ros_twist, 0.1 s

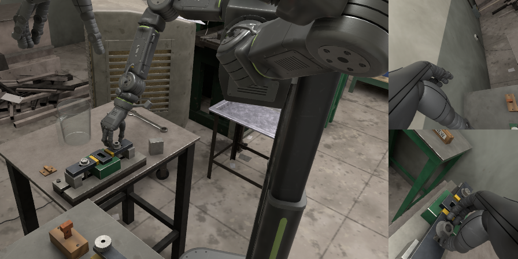R 452 -40 885, 0 0 -100, 41 91 0, 28, tips 12 19 105, 20 59 105, 5 59 105, -8 34 55, -18 33 49. L 333 424 1380, 0 0 -100, -100 0 0, 81, tips 13 10 103, 18 -89 104, 3 -90 105, -11 -90 102, -24 -88 86. Base. Camera 83 873 1548, 10 -85 -52, -98 -17 8

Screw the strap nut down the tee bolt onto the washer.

right_twist: {linear: {x: 0.001, y: 0.012, z: 0.004}, angular: {x: 0.03, y: -0.05, z: 1.96}}
right_gripper: {position: 0.028}
right_thumb: {thumb_x: 0.000, thumb_y: 0.000, thumb_z: 0.000}
right_index: {index_x: 0.000, index_y: 0.000, index_z: 0.000}
right_middle: {middle_x: 0.000, middle_y: 0.000, middle_z: 0.000}
right_ring: {ring_x: 0.000, ring_y: 0.000, ring_z: 0.000}
right_little: {little_x: 0.000, little_y: 0.000, little_z: 0.000}
left_twist: {linear: {x: 0.000, y: 0.000, z: 0.000}, angular: {x: 0.00, y: 0.00, z: 0.00}}
left_gripper: {position: 0.081}
left_thumb: {thumb_x: 0.000, thumb_y: 0.000, thumb_z: 0.000}
left_index: {index_x: 0.000, index_y: 0.000, index_z: 0.000}
left_middle: {middle_x: 0.000, middle_y: 0.000, middle_z: 0.000}
left_ring: {ring_x: 0.000, ring_y: 0.000, ring_z: 0.000}
left_little: {little_x: 0.000, little_y: 0.000, little_z: 0.000}
cmd_vel: {linear: {x: 0.000, y: 0.000}, angular: {z: 0.00}}
